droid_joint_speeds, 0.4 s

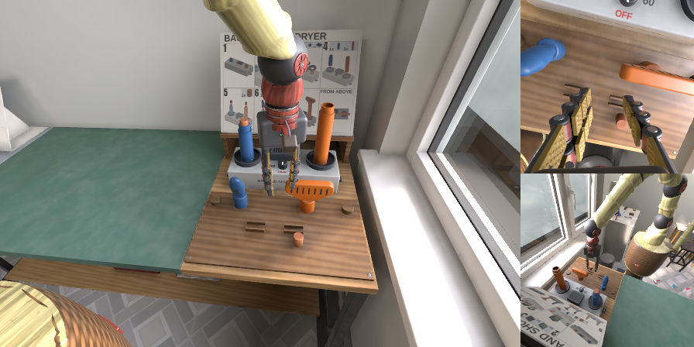R joints 21 21 33 85 1 41 -54, 584 -206 112, 0 1 -100, 54 -84 -1, 42. Torso joints 271. Base. Camera 182 -359 517, 67 34 -66, 42 -91 -5

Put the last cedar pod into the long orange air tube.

[0.28, 0.06, 0.12, 0.06, 0.00, -0.24, -0.28, 0.68, 0.000, 0.000, 0.000, 0.000]
